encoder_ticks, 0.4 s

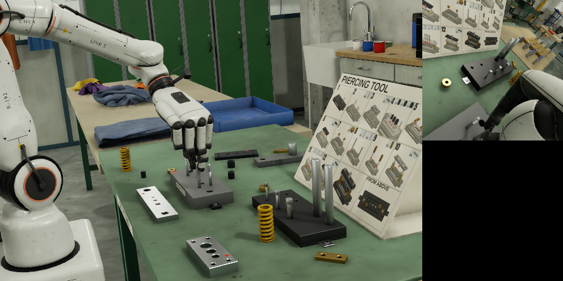R joints -26 -13 128 -65 84 83, 451 34 95, 2 -1 -100, 40 -92 1, 0, tips 21 50 177, 23 74 179, 9 64 89, -14 61 80, -31 59 72. Torso joints 397. Base. Camera 128 -1206 469, 27 93 -24, 95 -30 -9
1758,1899,3504,1311,3007,2997,0,21,50,177,23,74,179,9,64,89,-14,61,80,-31,59,72,397,0,0,2048

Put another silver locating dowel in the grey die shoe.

1757,1906,3516,1313,2991,3018,0,22,61,174,25,63,175,9,64,89,-15,61,80,-30,59,72,397,0,0,2048
